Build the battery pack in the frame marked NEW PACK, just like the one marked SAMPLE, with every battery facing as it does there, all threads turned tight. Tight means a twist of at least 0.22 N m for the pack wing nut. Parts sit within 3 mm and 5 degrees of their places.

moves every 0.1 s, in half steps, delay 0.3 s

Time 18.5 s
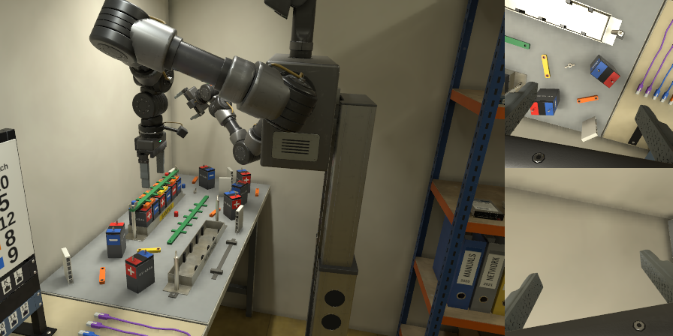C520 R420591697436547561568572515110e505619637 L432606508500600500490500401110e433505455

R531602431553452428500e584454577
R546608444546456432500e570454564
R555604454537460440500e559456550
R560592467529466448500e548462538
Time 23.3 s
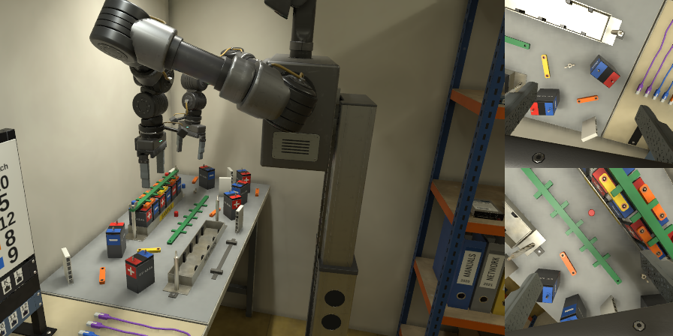C520 R441623623494600496421498561110e480531670 L432606508500600500490500401110e433505455

R509496512
hold
hold
R502500500
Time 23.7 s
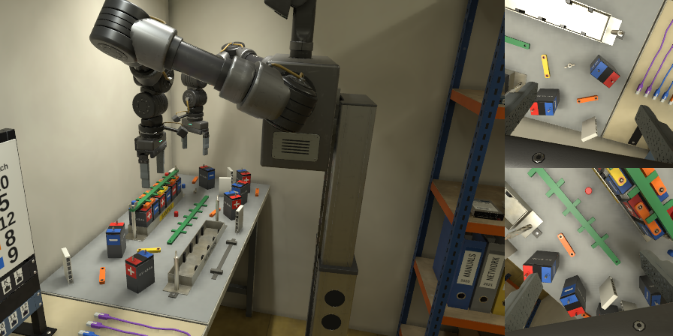C520 R445621628500600500421500562110e480527670 L432606508500600500490500401110e433505455

B500500494
B500500480
B500500464
R503502505 L501498506 B500500459
B500500468
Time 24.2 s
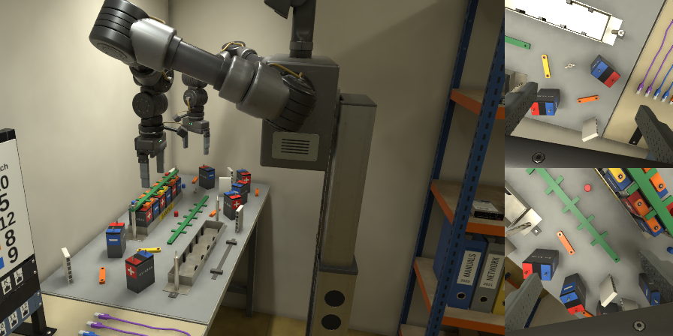C520 R447621629500600500423500563110e483527671 L432607510500600500488500401110e432505458

hold
R497498495 L499500494
L497502488
hold
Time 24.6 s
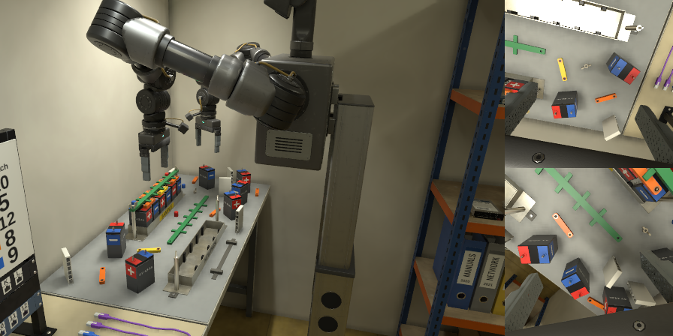C520 R457622639499600500429500570110e497527677 L431606522500600500479500402110e426505468

hold
hold
hold
hold
